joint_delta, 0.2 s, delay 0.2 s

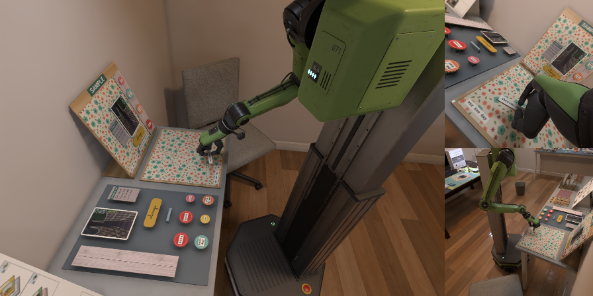R joints -35 23 117 -46 31, 298 -271 54, 3 -1 -100, 98 -20 3, 3, tips 17 34 106, 19 59 107, 7 45 64, -10 42 58. Torso joints 855. Base. Camera 490 387 761, -25 -67 -69, -95 31 4

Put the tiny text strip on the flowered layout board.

R501500499499500497t500503499i500497498m500500500r500499501 B500500391
